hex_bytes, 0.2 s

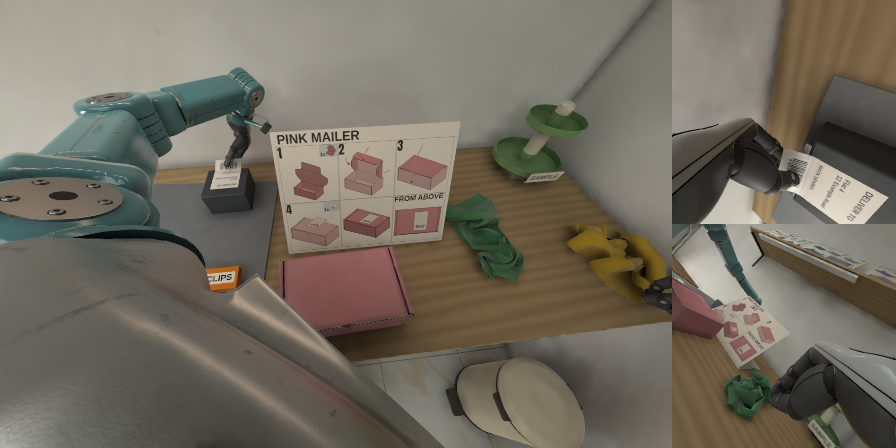R 527 371 117, -31 84 44, -48 -54 69, 0, tips 14 39 123, 21 48 125, 4 49 125. L -324 446 549, -54 61 -58, 9 -64 -76, 2, tips 15 -36 125, 21 -51 125, 4 -54 126. Base. Head 40 54. Camera 538, 0 81 58, 100 0 0

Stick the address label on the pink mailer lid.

800800800800800800FFF800800800800800800800800800800800800800800800FFF81671B7867F38A87AA80B81D7D8800800800800800
